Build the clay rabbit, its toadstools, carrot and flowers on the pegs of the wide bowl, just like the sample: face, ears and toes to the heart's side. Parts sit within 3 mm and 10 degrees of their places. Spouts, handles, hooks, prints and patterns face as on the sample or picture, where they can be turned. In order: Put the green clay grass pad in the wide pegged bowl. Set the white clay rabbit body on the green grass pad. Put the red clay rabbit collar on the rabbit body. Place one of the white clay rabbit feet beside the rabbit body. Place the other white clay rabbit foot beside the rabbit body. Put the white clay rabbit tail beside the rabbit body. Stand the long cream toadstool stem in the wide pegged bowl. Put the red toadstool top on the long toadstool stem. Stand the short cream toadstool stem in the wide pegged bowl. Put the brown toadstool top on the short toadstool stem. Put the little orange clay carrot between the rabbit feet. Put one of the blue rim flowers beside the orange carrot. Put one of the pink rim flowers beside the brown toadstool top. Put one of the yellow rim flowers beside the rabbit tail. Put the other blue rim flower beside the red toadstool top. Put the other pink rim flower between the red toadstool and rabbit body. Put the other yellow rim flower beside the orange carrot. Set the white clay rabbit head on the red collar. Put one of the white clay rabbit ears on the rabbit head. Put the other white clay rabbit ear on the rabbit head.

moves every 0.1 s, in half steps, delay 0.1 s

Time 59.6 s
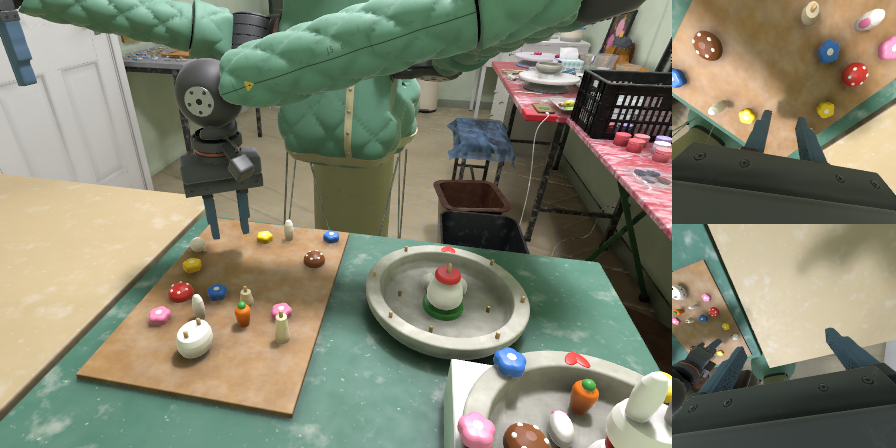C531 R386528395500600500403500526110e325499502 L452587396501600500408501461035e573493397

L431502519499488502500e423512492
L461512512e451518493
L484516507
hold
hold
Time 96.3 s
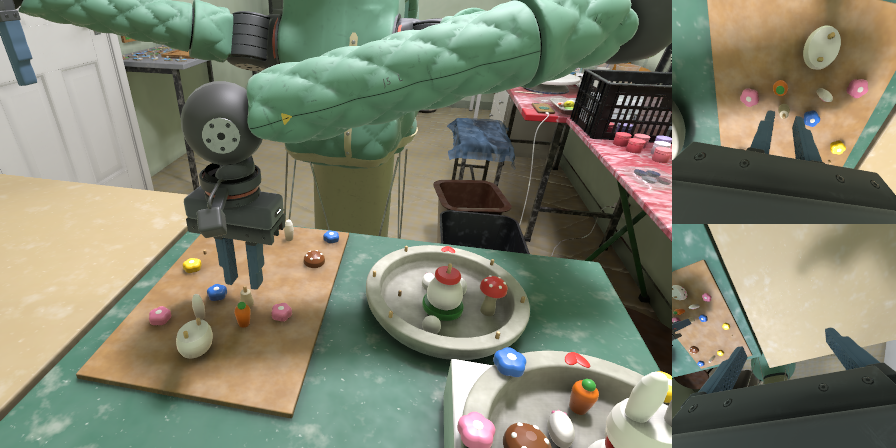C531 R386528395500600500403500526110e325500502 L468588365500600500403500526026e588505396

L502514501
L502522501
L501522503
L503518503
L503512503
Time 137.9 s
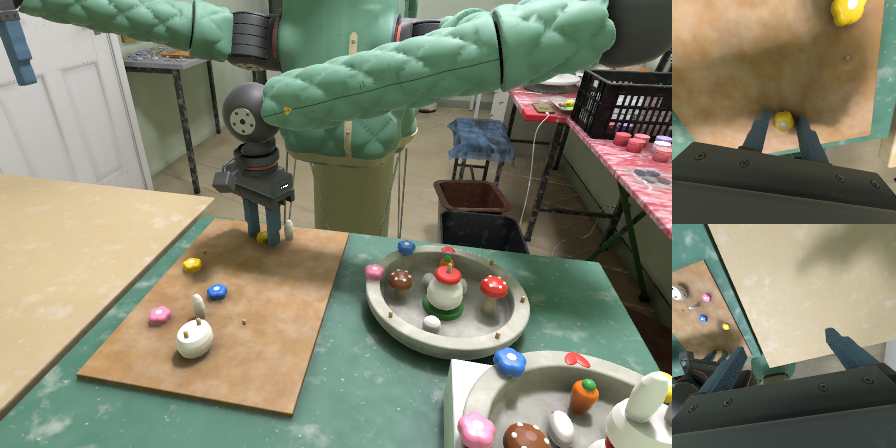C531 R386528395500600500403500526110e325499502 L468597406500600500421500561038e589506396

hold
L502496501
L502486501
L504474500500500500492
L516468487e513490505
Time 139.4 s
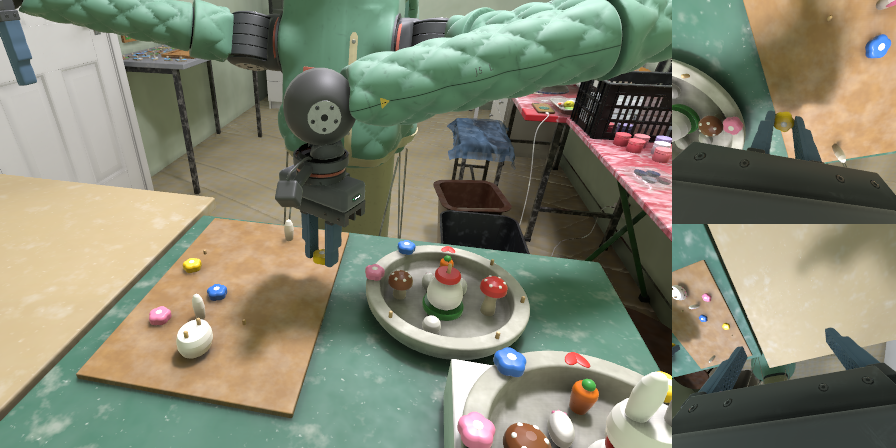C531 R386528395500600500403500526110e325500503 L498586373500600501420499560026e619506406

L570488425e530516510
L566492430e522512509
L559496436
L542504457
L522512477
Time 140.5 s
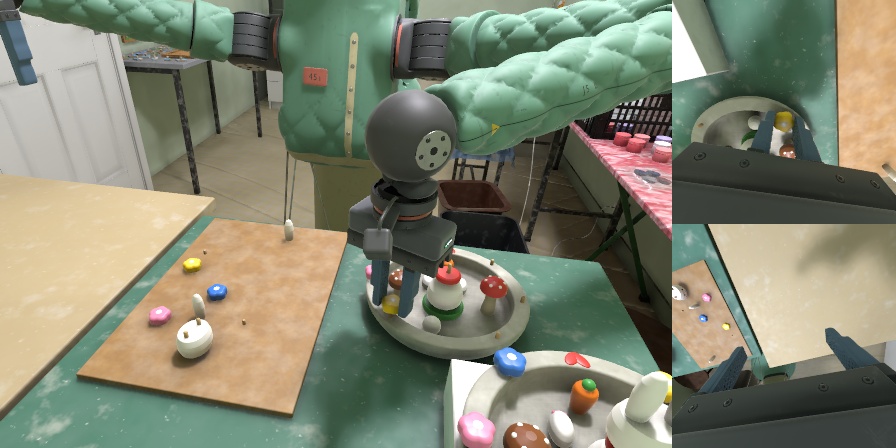C531 R386528395500600500403500526110e325500502 L516586352500600500420500560026e627509410

L499496502
L499496502
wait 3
L501500503500498500500
L501504503500496500500
L502506501
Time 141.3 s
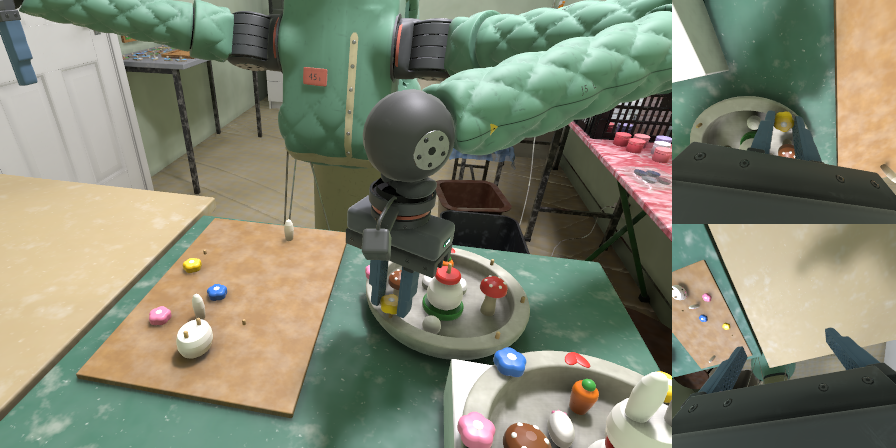C531 R386528395500600500403500526110e325500502 L516587352500600500419500559026e627509410

L502506501
L501506503
L501506503
L501508503
L501508503500500500500
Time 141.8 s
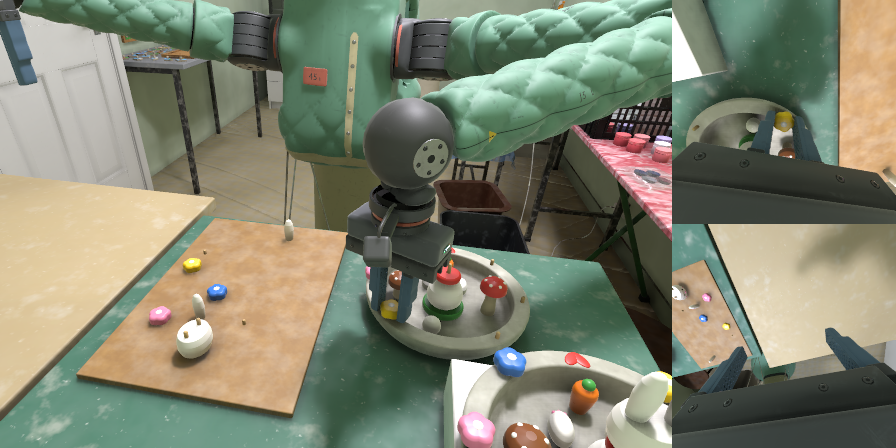C531 R386528395500600500403500526110e325500502 L516589352500600500419500559026e627510409

hold
L501500503
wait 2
L501498503500500500510
L501498503500500500509
hold
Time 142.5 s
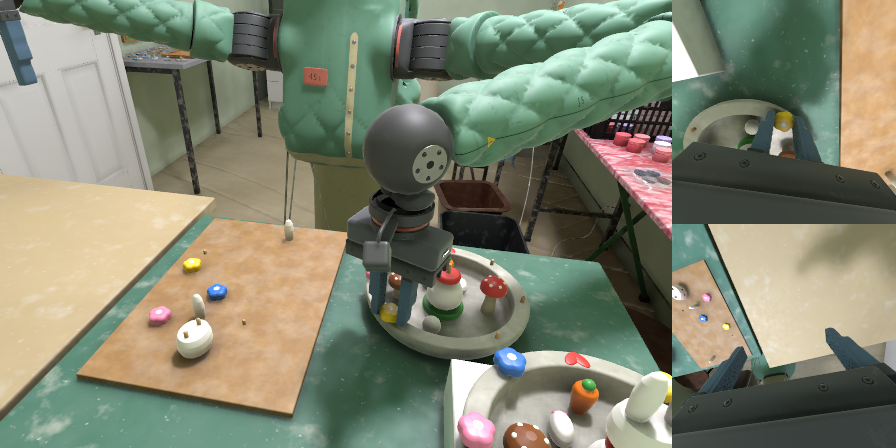C531 R386528395500600500403500526110e325500502 L516590352500600500419500559035e627511409

hold
L499490502
L499480502
L489470506e481488492
L469466511e466486484
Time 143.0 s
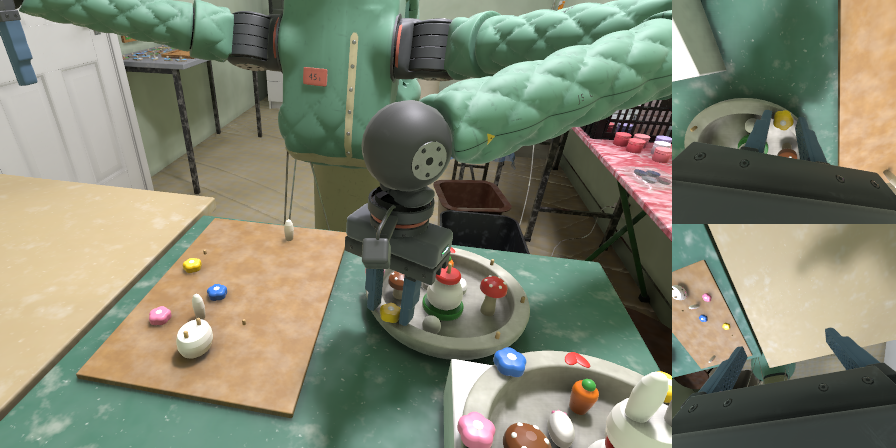C531 R386528395500600500403500526110e325500502 L516588352500600500419500558035e627509409

L443472518500502500503e450490475
L421490524500504500500e433494468
L409504527500504500500e420500463
L404510530500504500500e412502462
L405512530500504500500e413506464
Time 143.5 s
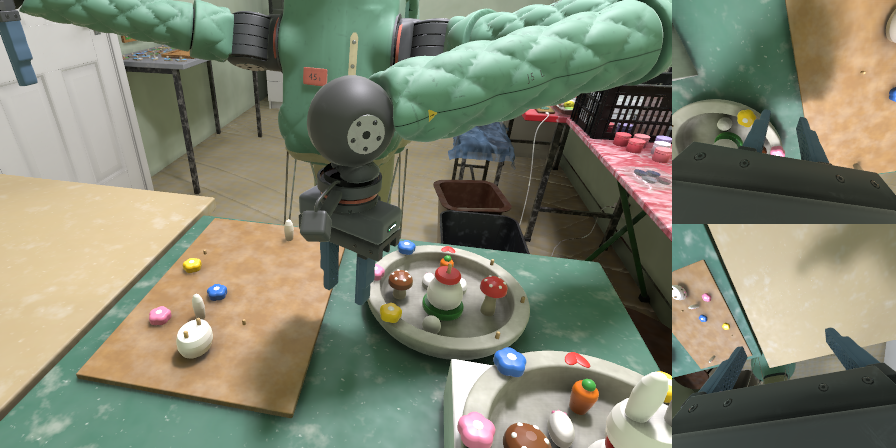C531 R386528394500600500403500526110e325499502 L497585357500600500420500560038e611506402

L407512531499506502500e414512467
L405510530499506502500e409510469
L406512529500504500500e410514472
L408512529500504500500e407514475
L411512528499504502500e411514479
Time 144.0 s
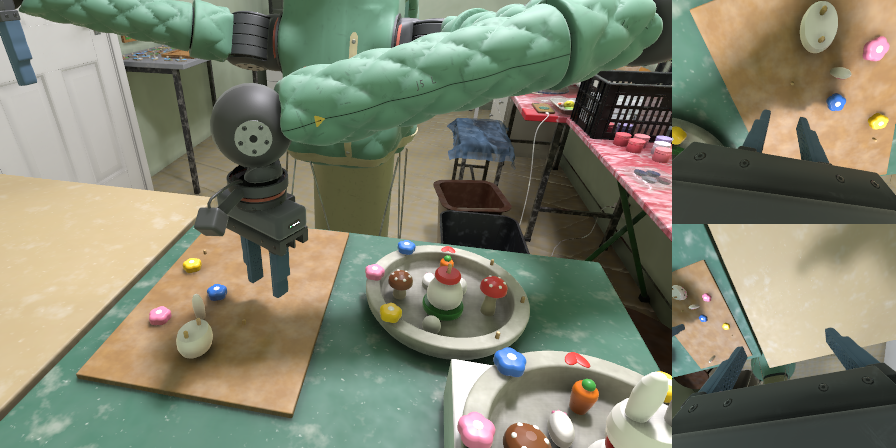C531 R386528395500600500403500526110e325500502 L471589365501600500423500564038e589506396

L427508524e424514484
L452504517500502500500
L475500509
L494498504
L501498503
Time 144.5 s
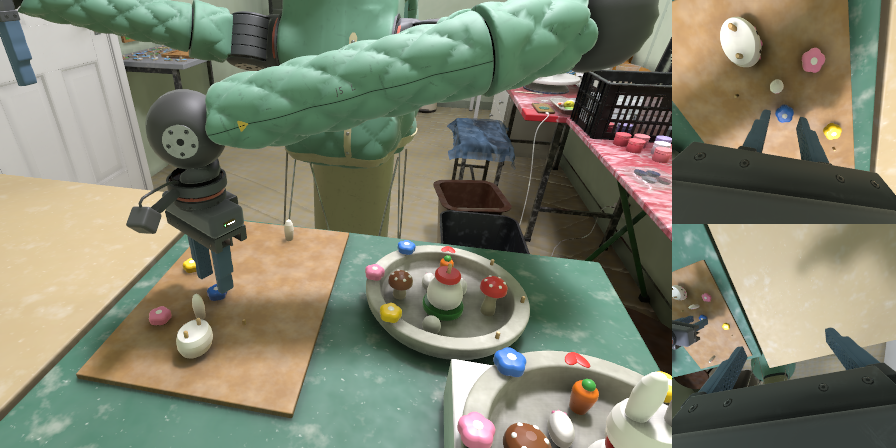C531 R386528395500600500403500526110e325499502 L456591369501600500424501565038e578507394

hold
hold
hold
hold
L506498500
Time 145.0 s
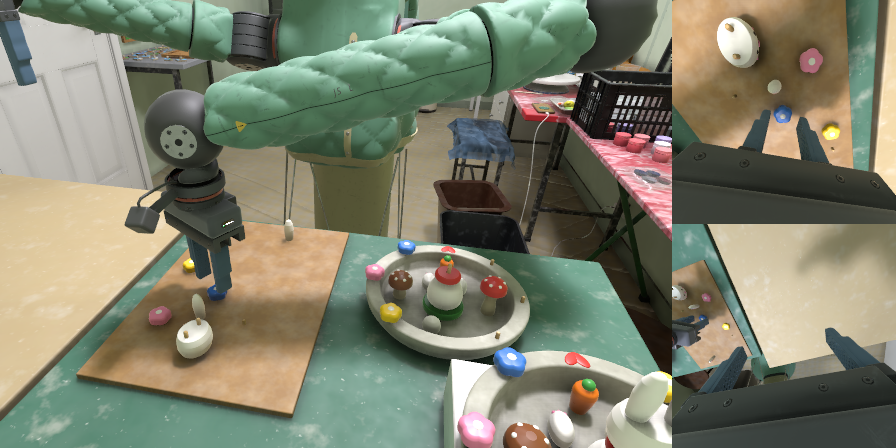C531 R386528395500600500403500526110e325500502 L456591369500600500424500566038e577507394

hold
hold
hold
hold
L501504503
L501512503
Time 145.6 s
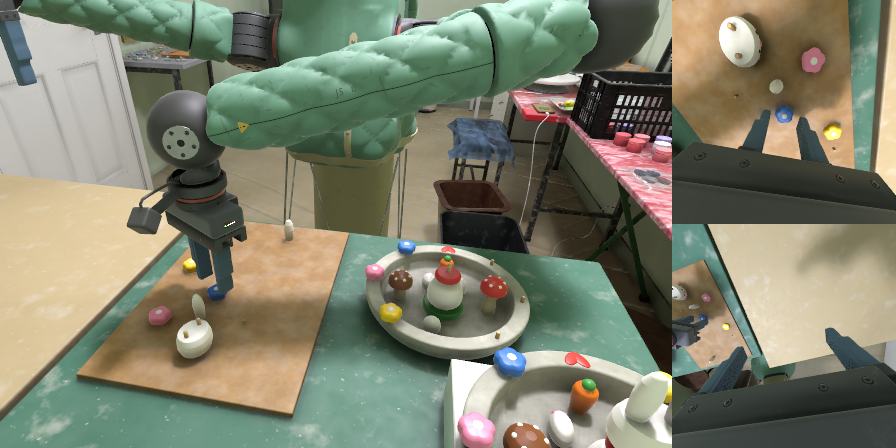C531 R386528395500600500403500526110e325499502 L457592369500600500424500565038e578508394

L502518501
L502518501
L502514501499500502500
L502510501
hold
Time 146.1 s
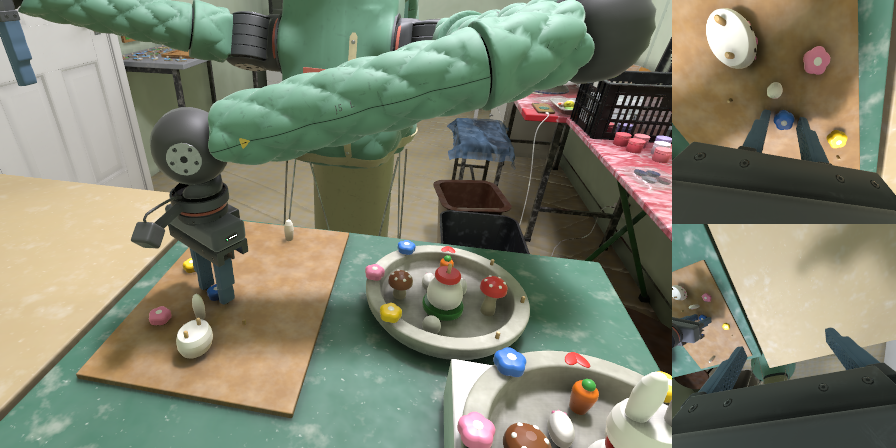C531 R386528395500600500403500526110e325499502 L457596369500600500424500565038e578510393

hold
L501496503500500500481
hold
hold
hold
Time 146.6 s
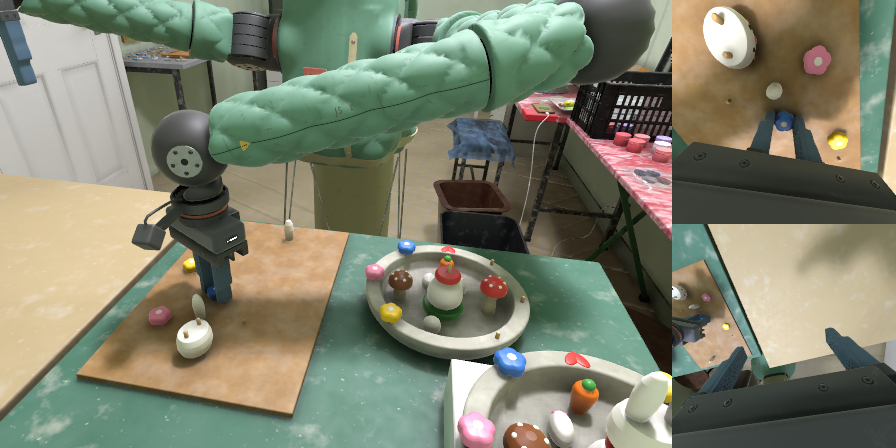C531 R386528395500600500403500526110e325500502 L457597369500600500424500565026e578511393

L504496502
L504484502500500500492
L504470502e491490501
L517454501500502500500
L538448498500504500500
L568454493500506500500
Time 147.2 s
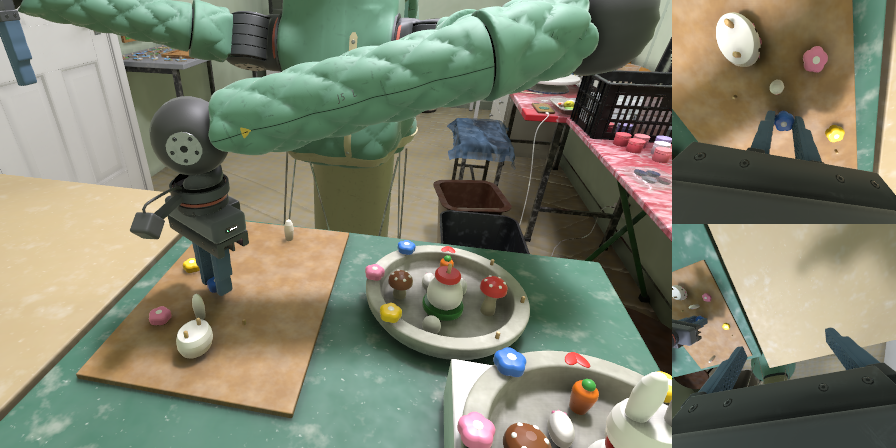C531 R386529395500600500403500526110e325499502 L459590369500600500425500566026e582506395

L594470491500510500500e574496515
L605478491500514500500e585502520
L607478492500514500500e588506523
L607480492500514500500e584506526
L605480491501514498500e582510527
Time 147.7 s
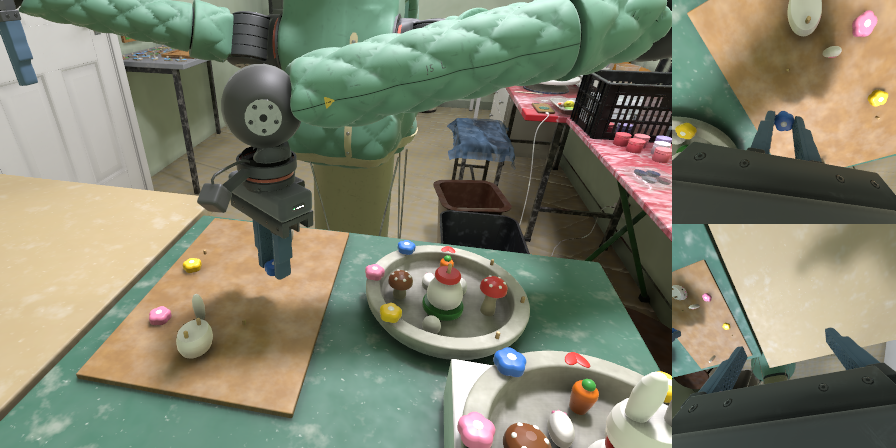C531 R386528395500600500403500526110e325500503 L484583367499600499433500574026e607504401

L605480491501514498500e578510530
L606480489500514500500e579510534
L610480491500516500500e580514537
L608480490500516500500e575512539
L607478492500514500500
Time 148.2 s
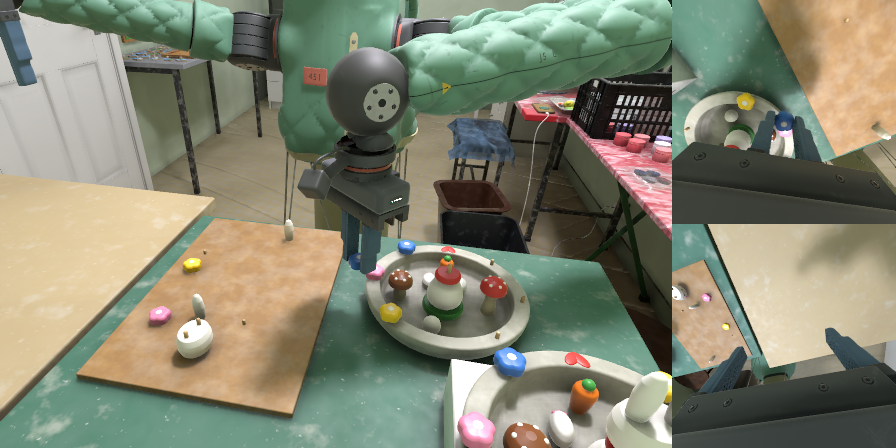C531 R386528395500600500403500526110e325499503 L512578364500600500444500583026e631506413

L605478491501514498500
L608478490501514498500e566514544
L608480490500514500500e562516545
L601482492500514500500e559516546
L594488493500514500500e547520539
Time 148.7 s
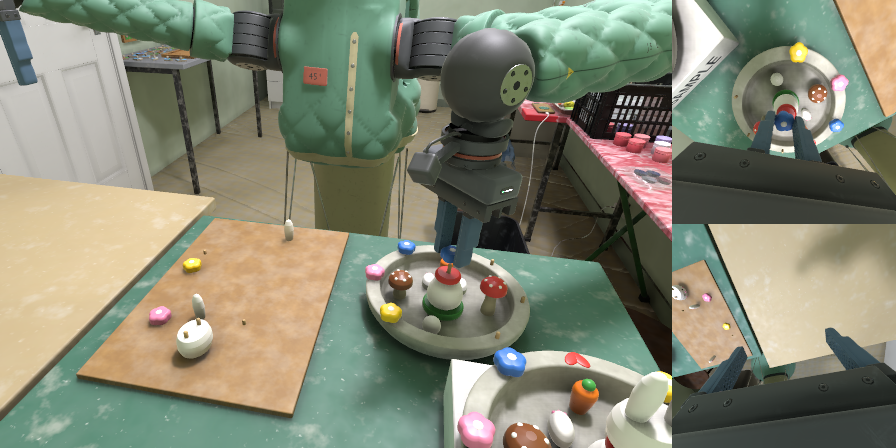C531 R386528395500600500403500526110e325500502 L541573361499600500455500589026e652510427

L585502494501512498500e540520534
L571520495499510497500e531522526
L551542497498508499500e518524514
L535556499500508500500
L517552501
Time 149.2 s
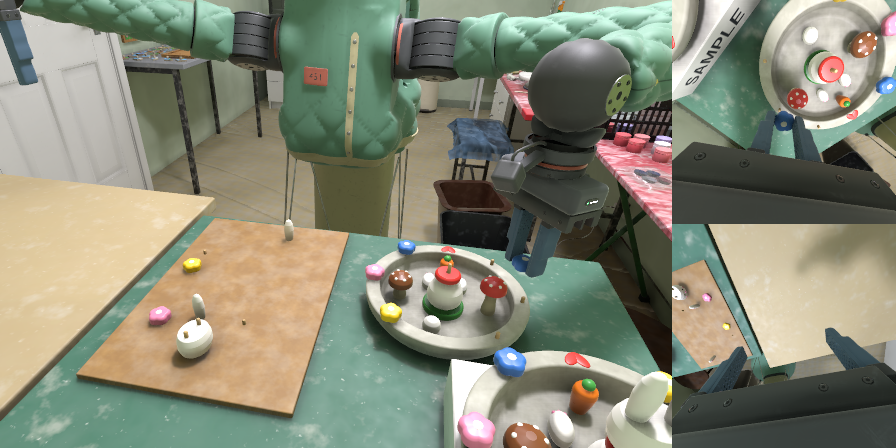C531 R386528395500600500403500526110e325500502 L560579359499600500465500593026e661516436

L506536500
L499518502
hold
hold
hold
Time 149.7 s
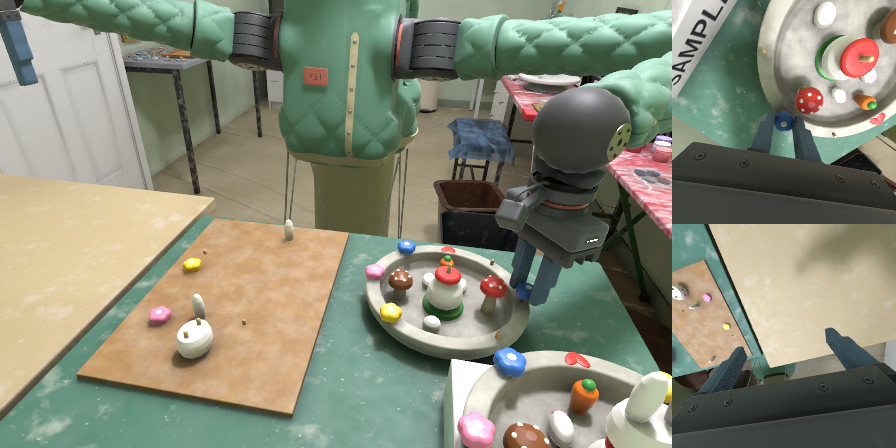C531 R386528394500600500403500526110e325500502 L561587359500600500466500594026e662518436

hold
hold
L497496501
L497496503
L497496503
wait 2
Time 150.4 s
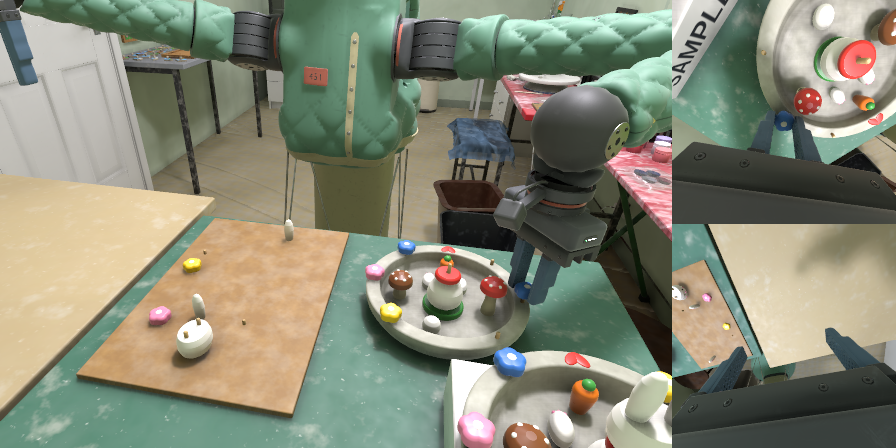C531 R386528394500600500403500526110e325500502 L561587359500600500466500594026e662518436

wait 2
L499500502500502500500
L499504502
L499506502
L498506504
L498506504
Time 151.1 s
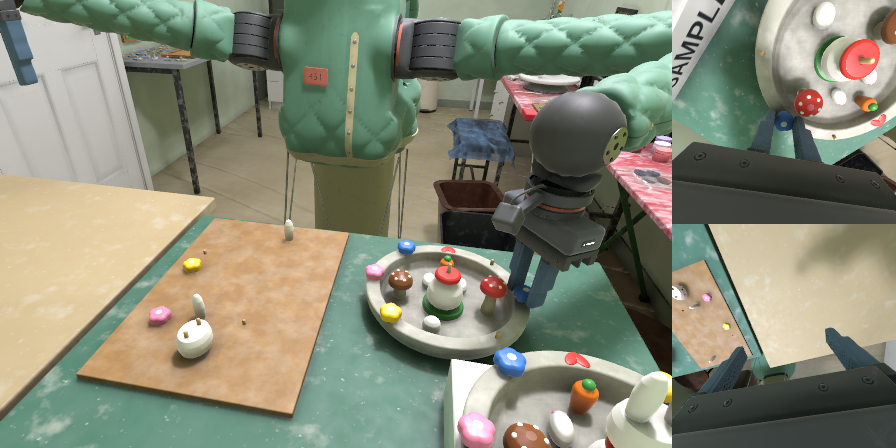C531 R386528394500600500403500526110e325500502 L561588359500600500467500594026e661519435

L499506502
L499504502
L499502502
L499500502
hold
hold
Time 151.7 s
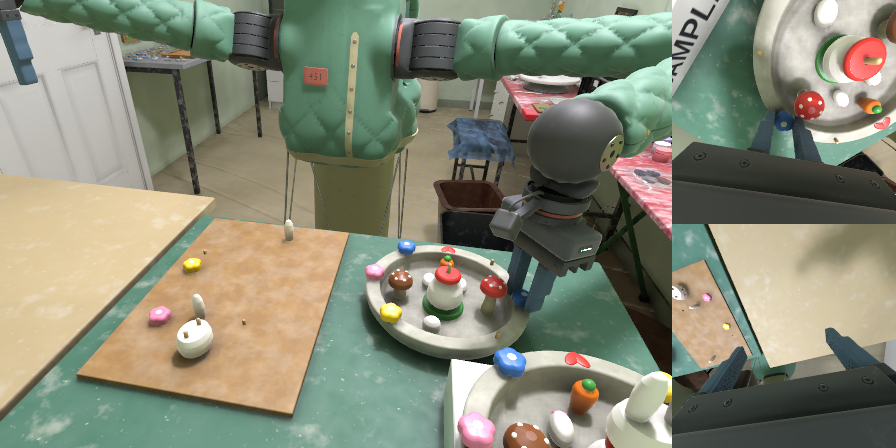C531 R386528395500600500403500526110e325500502 L561590359500600500467500594026e661519435

L499500502500500500510
L499500502500500500509
hold
hold
L499486502
L499474502
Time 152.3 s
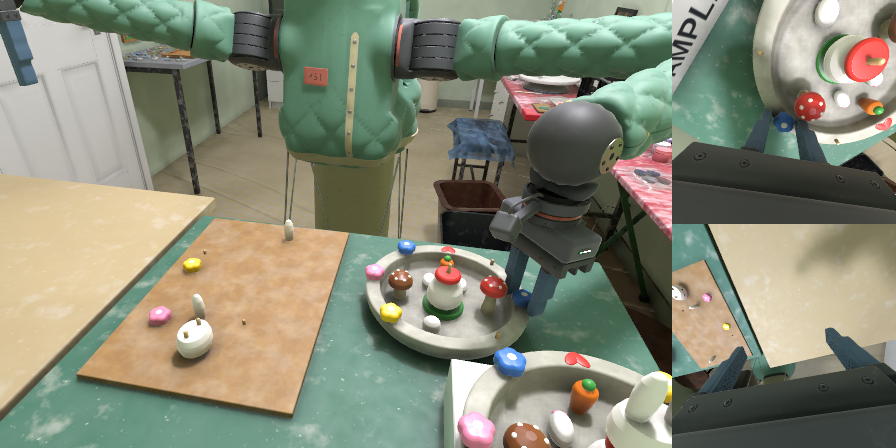C531 R386528394500600500403500526110e325500502 L561590359500600500467500594035e661519435

L492456503498498499500e489480491
L481440503500494500500
L462436502500490500500
L444452501500484500500
L419470502500478500500e441472448
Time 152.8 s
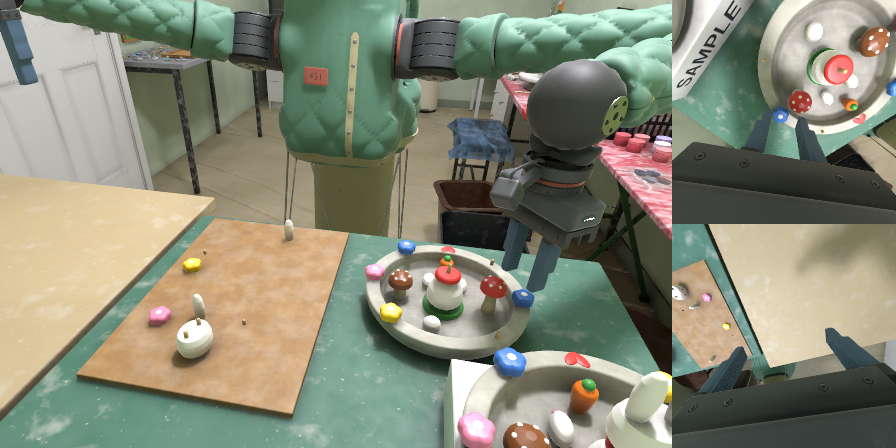C531 R386528395500600500403500526110e325500502 L555578359499600500461500592035e657514432

L402486501501474498500e426470437
L390492500500470500503e414478430
L390496500500468500500e411482433
L387496501500468500500e405480435
L384496502500468500500e402482438
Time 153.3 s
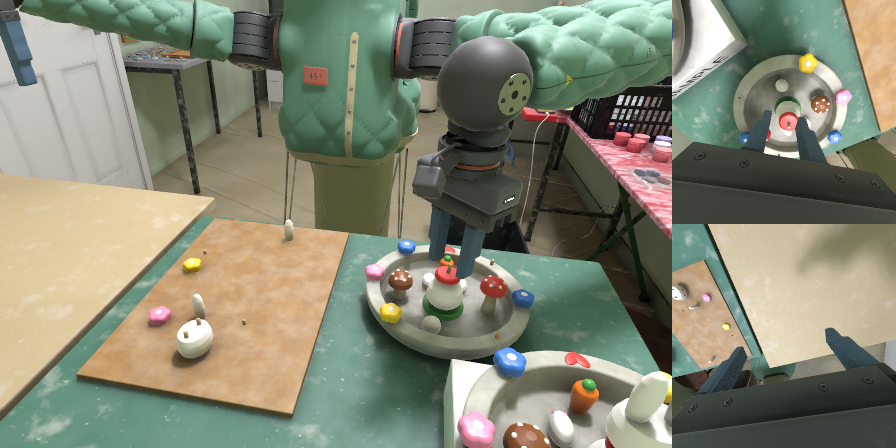C531 R386528394500600500403500526110e325500502 L528575358500600500438500579038e637506417

L387496501499468502500e401488442
L390496500499468502500e399492446
L390496500499468502500e396494449
L389496502500470500500e393492454
L387496501500468500500e386490457
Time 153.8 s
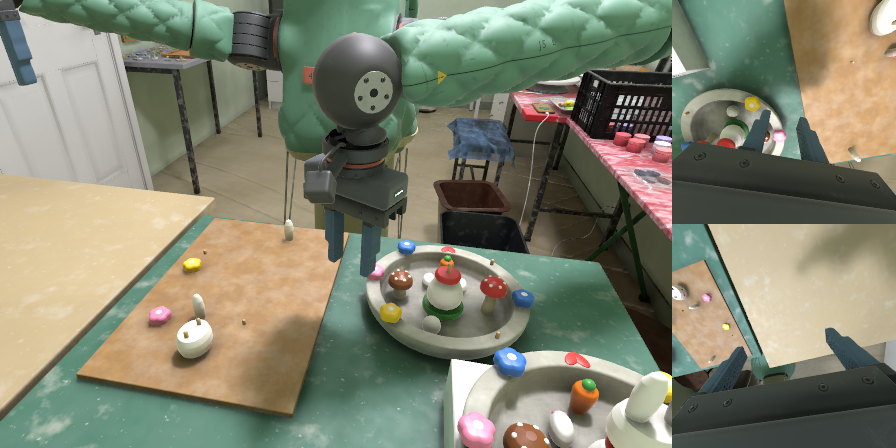C531 R386528395500600500403500526110e325499502 L498575358500600500418500557038e611502404

L390496500497468501500
L390496500497468501500
L390496500499468502500e385502470
L390498500499470502500e382500476
L392498501499470502500e383504480
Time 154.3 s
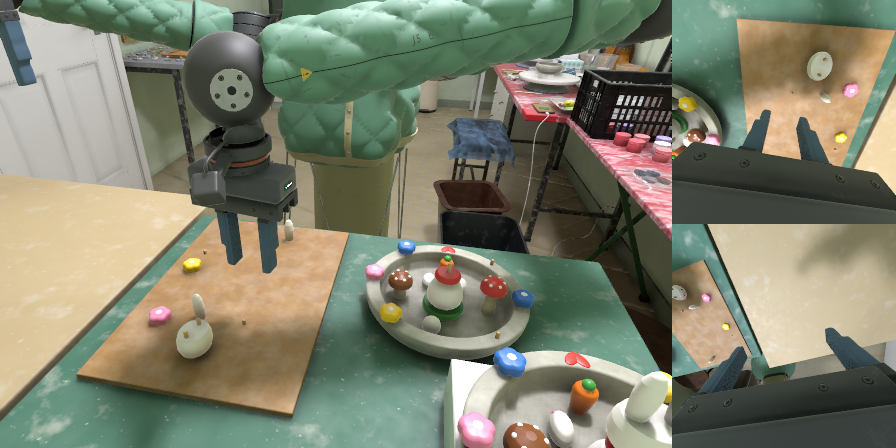C531 R386528395500600500403500526110e325499502 L467575358500600500405500530038e583498397

L402506501500470500500e390516483
L413518501500474500500e399522487
L431538500499478502500e418532488
L451556499499482502500e435540489
L474558500499488502500e453542489
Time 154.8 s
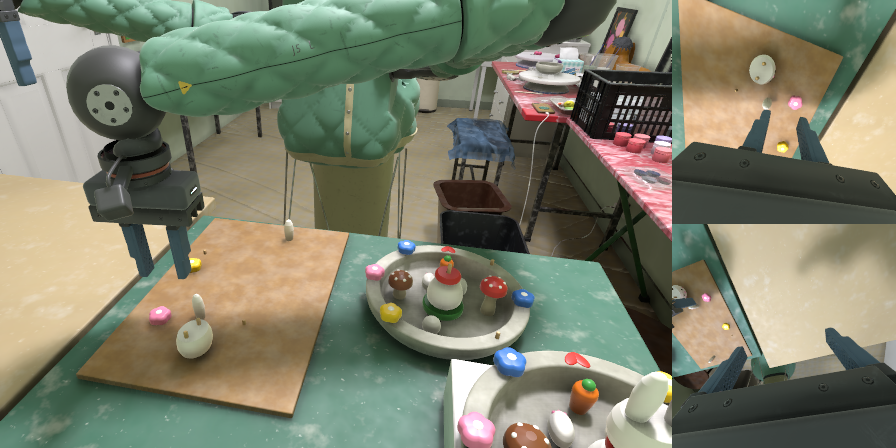C531 R386528395500600500403500526110e325499502 L443581358500600500400500506038e561502394

L488548502499492502500
L497530501
hold
hold
hold
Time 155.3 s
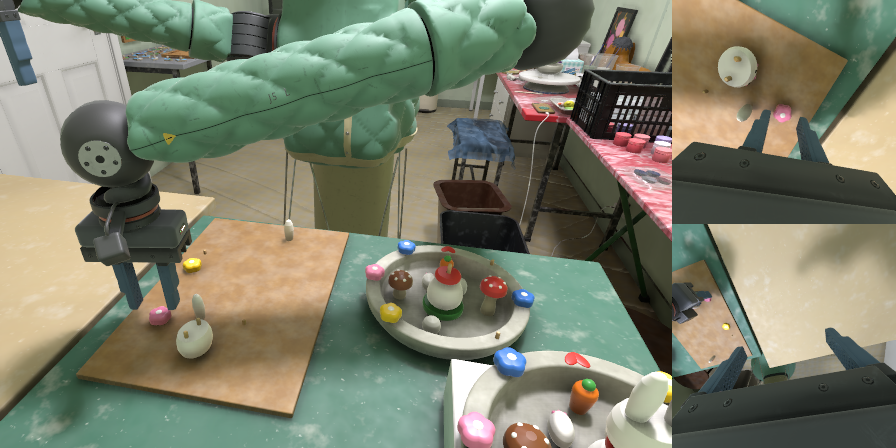C531 R386528395500600500403500526110e325499502 L440591357500600500400500501038e559506393

hold
L504498502
L506498500
hold
hold
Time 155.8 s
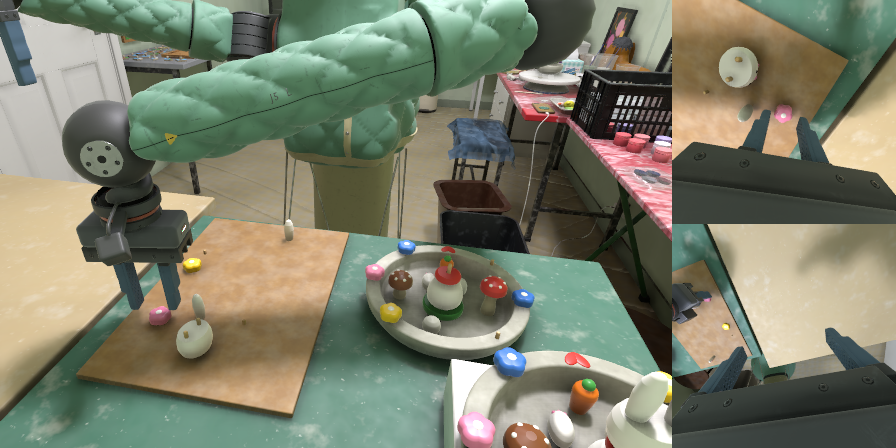C531 R386528395500600500403500526110e325499502 L441591357500600500400500501038e560506393

hold
L501504503
L504512502
L504518502
L502518501
L502516501
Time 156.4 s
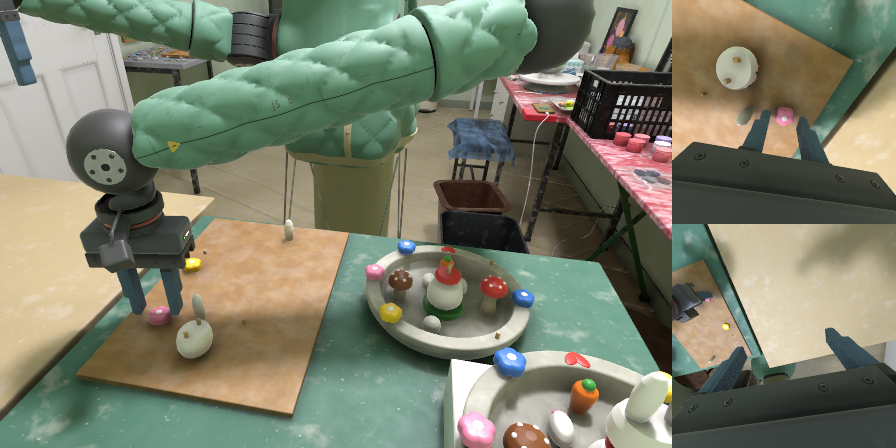C531 R386528395500600500403500526110e325499502 L441594357500600500400500501038e559508392

L502510501
hold
hold
L503496503500498500481
hold
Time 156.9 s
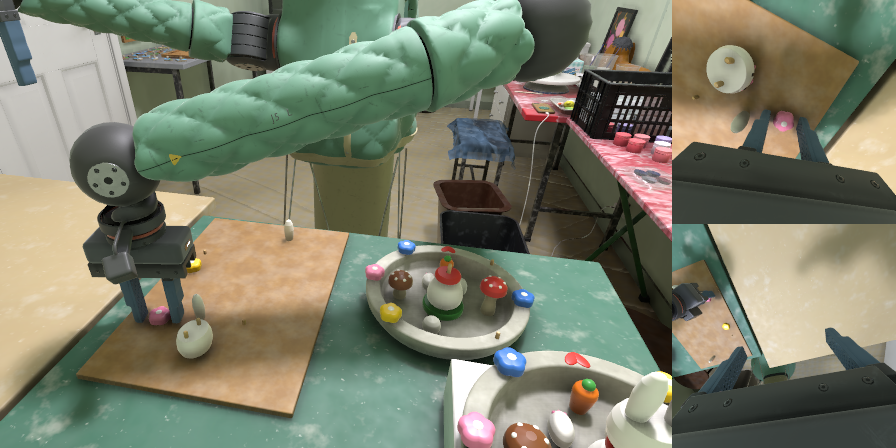C531 R386528395500600500403500526110e325499502 L441597357500600500400500501038e559509392

L502498501
hold
hold
hold
L504496502500500500492
L504482502e485498500
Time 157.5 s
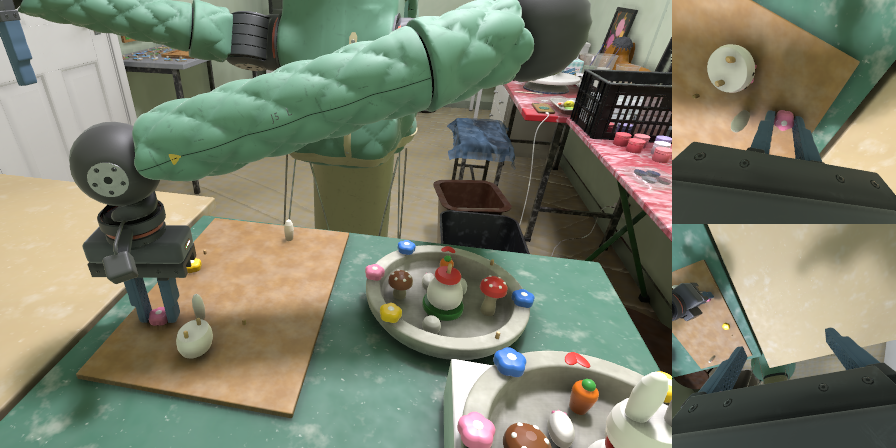C531 R386528395500600500403500526110e325499502 L441597357500600500400500500026e559509392

L504466502
L511444500500502500500
L524432499
L547438496500504500500
L568460493500506500500e550488505
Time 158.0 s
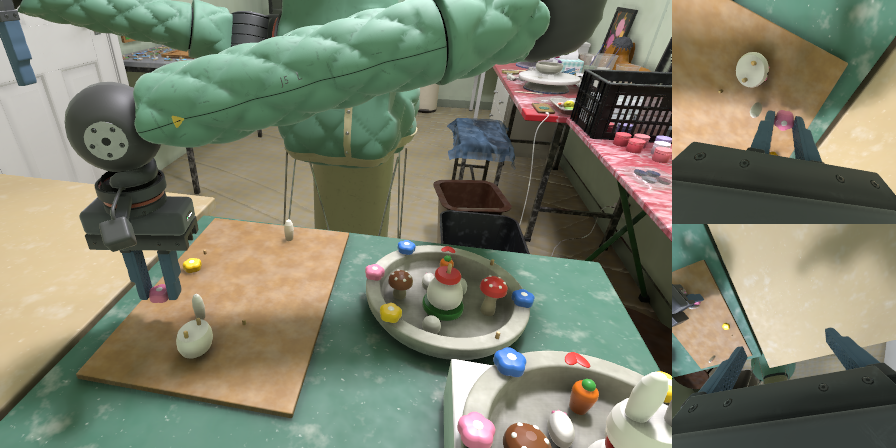C531 R386528395500600500403500526110e325499502 L446584357500600500400500502026e565503394

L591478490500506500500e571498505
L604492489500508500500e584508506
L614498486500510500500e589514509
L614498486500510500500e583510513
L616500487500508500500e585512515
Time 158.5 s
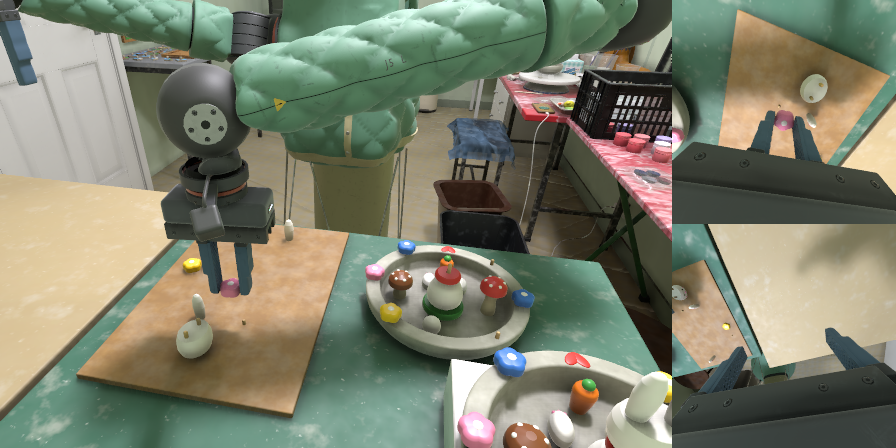C531 R386528395500600500403500526110e325499502 L473582353500600500400500510026e590501397

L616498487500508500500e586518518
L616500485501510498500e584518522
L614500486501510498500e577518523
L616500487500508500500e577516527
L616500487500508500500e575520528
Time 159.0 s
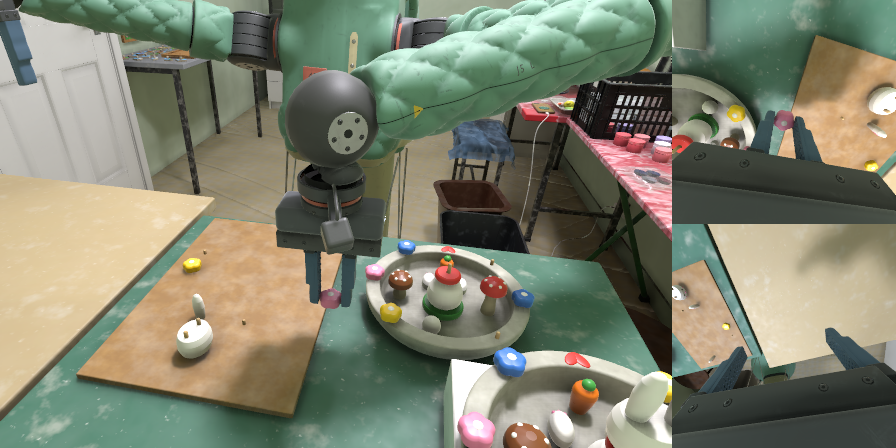C531 R386528395500600500403500526110e325499503 L504582349500600500402500518027e616503405

L616498487500510500500e573518532
L616498487500510500500
L614498486500508500500
L614500486501508498500e560522533
L604502489501508498500e552516532
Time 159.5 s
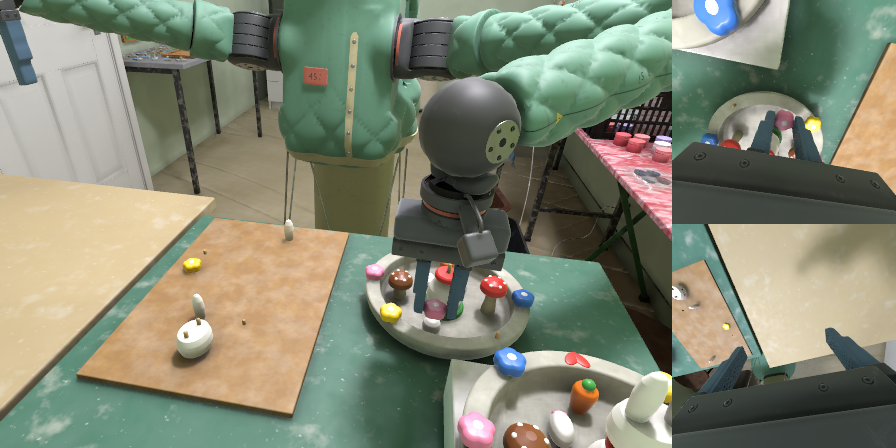C531 R386528395500600500403500526110e325500503 L534583345500600500404500526026e638508417

L586504490e538514524
L556512495500502500500
L525518497
L506514500
hold
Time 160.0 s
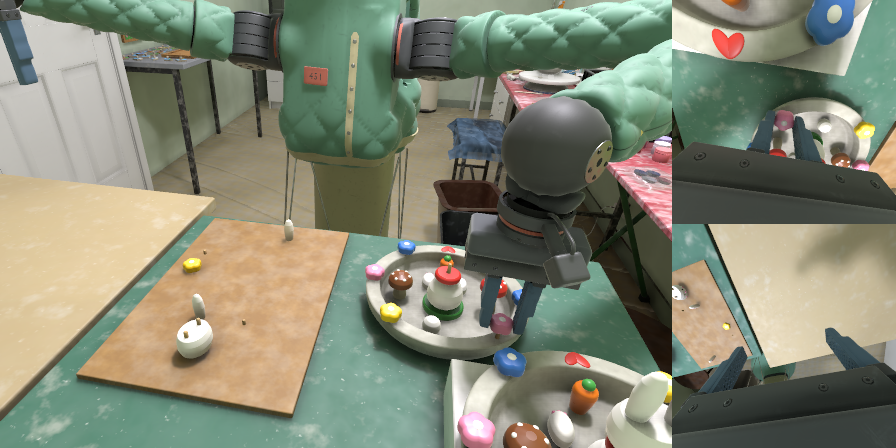C531 R386528394500600500403500526110e325500502 L547587343500600500404499529026e646511422

L499496502498500499500
hold
hold
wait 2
L498498504
L497498503
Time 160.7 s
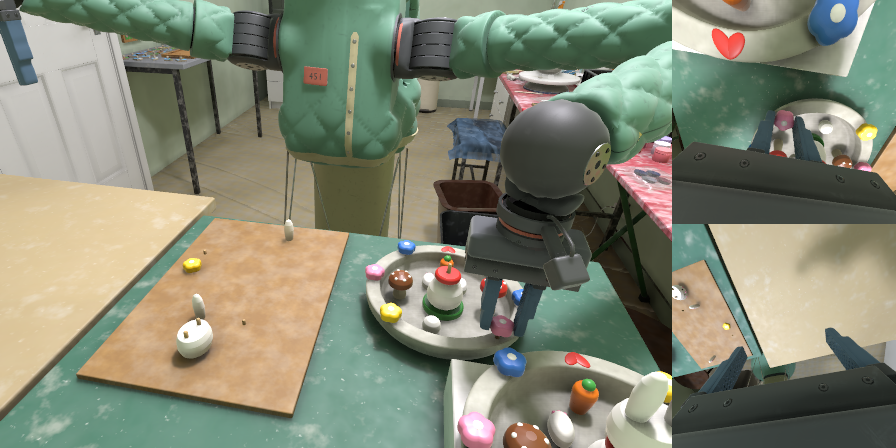C531 R386528394500600500403500526110e325500502 L547586343500600500404500529026e646511422

L497496503
hold
hold
hold
L501498503
L501502503500502500500
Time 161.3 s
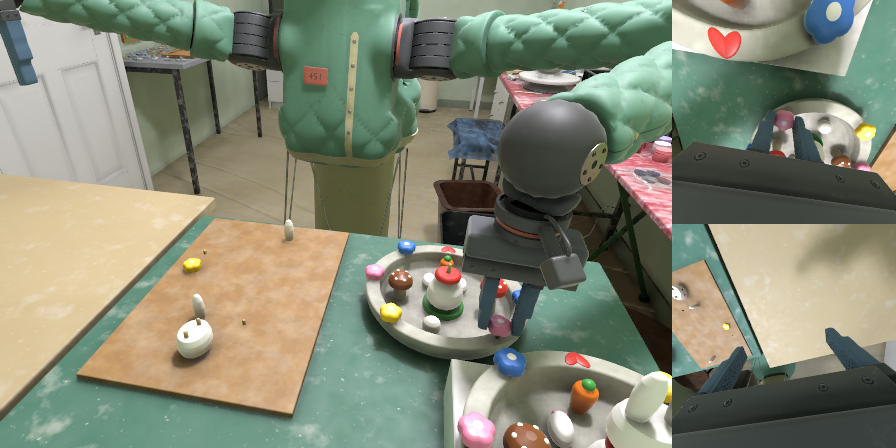C531 R386528395500600500403500526110e325500502 L547587343500600500404500529026e646511422

L501504503
L499504502
L499506502
L499506502
L499508502
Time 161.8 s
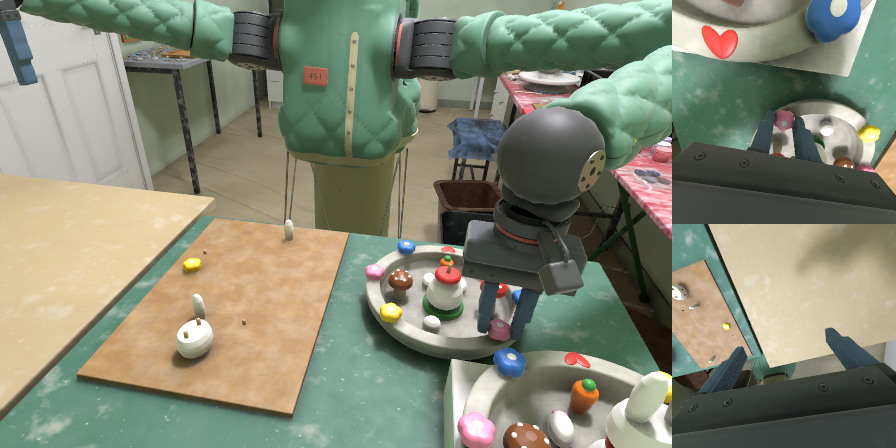C531 R386528395500600500403500526110e325499502 L547589343500600500405500530026e645512421

L499506502
L499504502
hold
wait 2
L499500502500500500510
L499500502500500500509
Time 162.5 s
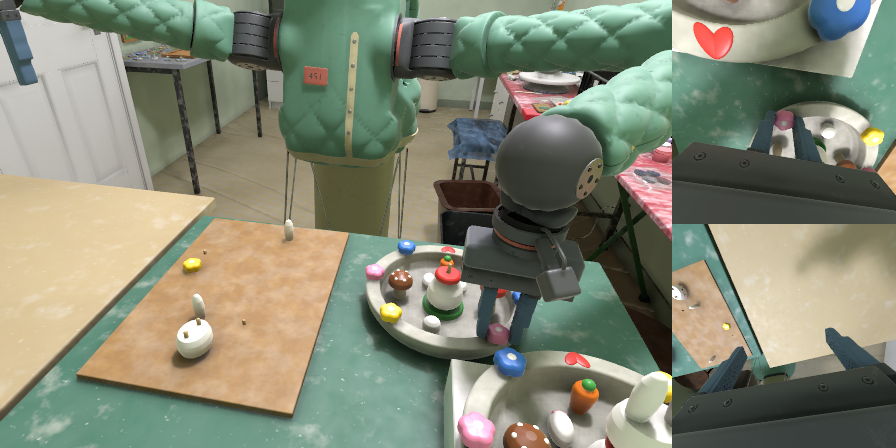C531 R386528395500600500403500526110e325500502 L547590343500600500405500530029e645512421

hold
hold
L500488504
L498476504
L486468507
